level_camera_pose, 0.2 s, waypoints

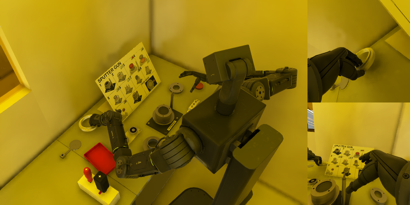R 179 1025 1051, -73 65 -21, -59 -45 67, 81, tips 13 -10 103, 18 89 104, 3 90 105, -11 90 102, -24 88 86. L -315 1193 899, -20 97 10, 87 23 -43, 8, tips 12 -28 104, 20 -48 106, 5 -49 105, -9 -35 47, -18 -35 43. Base. Camera 1249, 0 75 66, 100 0 0
R545756513427565479441455567081t500500500i500500500m500500500r500500500l500500500 L421798475480597510587523457008t500500500i500500500m500500500r500500500l500500500 B500500500

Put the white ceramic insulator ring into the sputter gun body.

R545756512427565479441455567081 L441783465481597517577525441000t502486495i498508496m499508496r501501501l500501500 B500500499
